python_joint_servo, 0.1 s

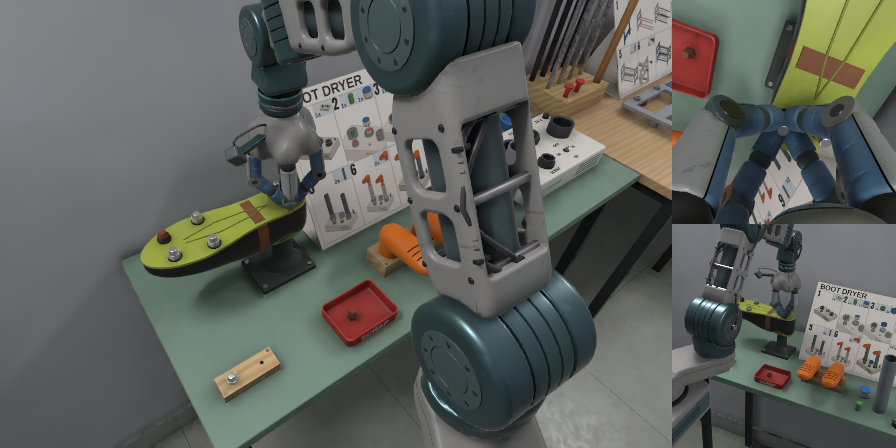R joints 32 -28 24 95 0 61 21, 606 -119 189, 0 0 -100, 91 -42 0, 7, tips 0 -13 157, 12 0 157, 0 13 157, -14 0 157. Torso joints 584. Base. Camera 123 151 677, 56 -43 -71, -59 -81 2
arm.servo_j([0.559, -0.483, 0.421, 1.665, 0.002, 1.058, 0.360])
arm.gripper.move(0.007)
arm.move_thumb(0.000, -0.013, 0.157)
arm.move_index(0.012, 0.000, 0.157)
arm.move_middle(0.000, 0.013, 0.157)
arm.move_ring(-0.014, 0.000, 0.157)
torso.move(0.584)
base.move(0.000, 0.000, 0.000)

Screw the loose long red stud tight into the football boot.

arm.servo_j([0.494, -0.390, 0.403, 1.692, 0.000, 1.049, 0.830])
arm.gripper.move(0.000)
arm.move_thumb(0.000, -0.004, 0.152)
arm.move_index(-0.001, 0.000, 0.150)
arm.move_middle(0.000, -0.001, 0.149)
arm.move_ring(0.001, 0.000, 0.149)
